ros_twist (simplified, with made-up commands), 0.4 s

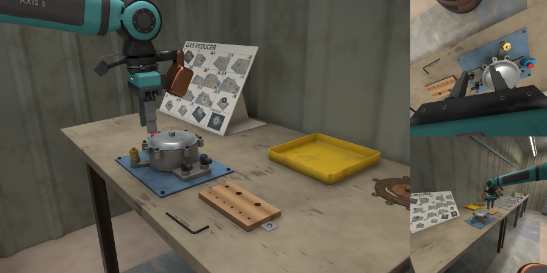R 609 -131 144, 0 0 -100, 30 95 0, 48. Base. Camera 194 -791 383, 62 70 -34, 74 -68 -5

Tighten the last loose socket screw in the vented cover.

twist: {linear: {x: -0.029, y: -0.015, z: 0.058}, angular: {x: 0.01, y: 0.01, z: 0.00}}
gripper: {position: 0.110}
cmd_vel: {linear: {x: 0.000, y: 0.000}, angular: {z: 0.000}}
